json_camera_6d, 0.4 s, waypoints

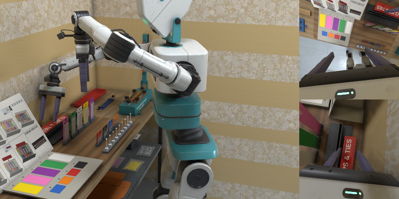R -520 96 1899, -13 99 -5, -95 -11 29, 65. L -261 -65 1501, -1 94 34, -10 -34 93, 128. Base. Camera 1623, 1 -94 -34
{"right": {"position": [-0.520, 0.096, 1.899], "rotation": [-0.279, -0.087, -0.956, -0.951, -0.112, 0.287], "gripper": 0.065}, "left": {"position": [-0.261, -0.065, 1.501], "rotation": [-0.995, 0.028, -0.093, -0.097, -0.343, 0.934], "gripper": 0.128}, "base": [0.000, 0.000, 0.000]}

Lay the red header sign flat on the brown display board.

{"right": {"position": [-0.525, 0.112, 1.894], "rotation": [-0.280, -0.092, -0.956, -0.950, -0.117, 0.289], "gripper": 0.065}, "left": {"position": [-0.261, -0.065, 1.501], "rotation": [-0.995, 0.027, -0.093, -0.096, -0.343, 0.934], "gripper": 0.128}, "base": [0.000, 0.000, 0.000]}
